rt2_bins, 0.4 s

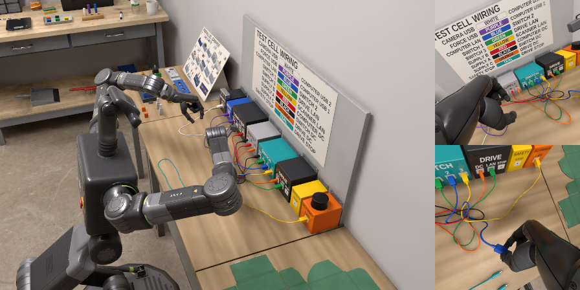R 437 -32 128, -23 51 -83, 51 -65 -55, 0, tips 15 36 124, 16 56 125, 7 45 63, -10 43 56, -22 42 51. L 435 216 242, 26 -30 -92, -96 0 -28, 13, tips 15 -27 124, 15 -66 125, 7 -44 74, -10 -40 66, -22 -39 60. Base. Camera 7 -1188 1183, 28 75 -59, 94 -35 0

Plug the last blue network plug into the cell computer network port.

0 145 140 141 153 148 133 254 128 128 128 128 128 128 128 128 128 128 128 128 128 128 128 135 91 122 124 102 78 221 128 128 128 128 128 128 128 128 128 128 128 128 128 128 128 128 128 128
